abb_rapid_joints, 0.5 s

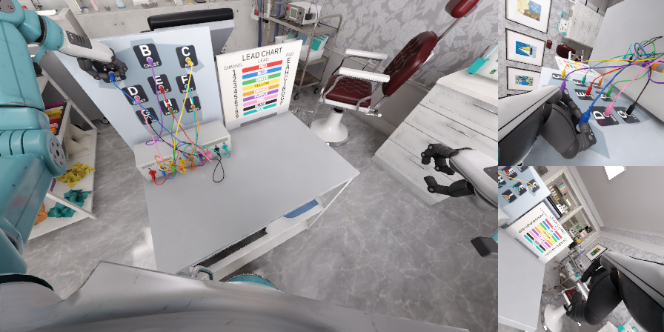R joints -4 26 37 141 56 -68 -16, 418 -357 286, 59 3 -81, 77 27 58, 13, tips 18 27 107, 18 67 107, 7 43 74. L joints 68 43 0 65 54 -93 -74, 597 510 361, 41 30 -86, -59 81 0, 5, tips 20 -32 106, 18 -59 109, 6 -45 63. Torso joints 349. Base. Head 9 52. Camera 129 12 598, 61 9 -79, 15 -99 0
T_ROB_R: MoveAbsJ [-4.4,26.1,36.9,141.4,55.8,-68.2,-15.6], vmax, fine, tool0;
T_ROB_R: g_MoveTo 13.1;
T_ROB_R: Set_thumb [17.8,27.1,106.6];
T_ROB_R: Set_index [17.5,67.0,107.3];
T_ROB_R: Set_middle [6.6,43.5,73.8];
T_ROB_L: MoveAbsJ [67.9,43.1,-0.1,65.4,54.1,-93.2,-74.4], vmax, fine, tool0;
T_ROB_L: g_MoveTo 4.7;
T_ROB_L: Set_thumb [19.6,-32.1,106.5];
T_ROB_L: Set_index [18.4,-58.7,108.7];
T_ROB_L: Set_middle [6.2,-45.0,62.7];
Set_torso [348.7];
Set_base [0.0,0.0,0.0];
Set_head [8.7,52.0];

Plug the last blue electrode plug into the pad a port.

T_ROB_R: g_MoveTo 13.2;
T_ROB_R: Set_thumb [18.1,27.7,106.5];
T_ROB_R: Set_index [17.8,67.3,107.4];
T_ROB_R: Set_middle [6.6,43.5,73.9];
T_ROB_L: MoveAbsJ [66.5,43.2,0.4,67.5,54.5,-93.6,-73.4], vmax, fine, tool0;
T_ROB_L: g_MoveTo 13.6;
T_ROB_L: Set_thumb [19.0,-26.1,106.8];
T_ROB_L: Set_index [17.4,-66.3,107.7];
T_ROB_L: Set_middle [6.2,-42.9,71.0];
Set_head [8.6,52.0];
